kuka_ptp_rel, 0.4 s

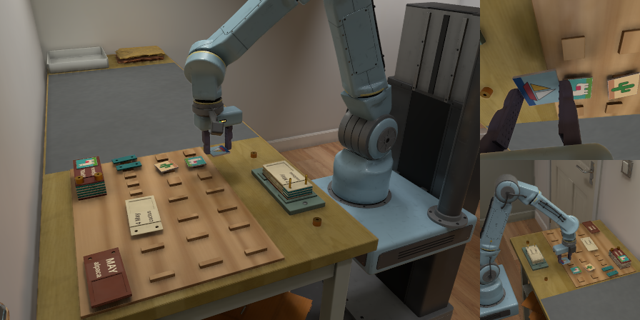R joints -11 15 -23 118 -6 55 52, 458 -65 847, 1 0 -100, 100 10 1, 43. Torso joints 334. Camera 714 749 1247, -34 -83 -45, -92 38 -1

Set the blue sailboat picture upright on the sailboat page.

PTP_REL {A1 -11.43, A2 -10.22, A3 2.36, A4 13.68, A5 -3.98, A6 -5.07, A7 22.24}
GRIP(39.7)
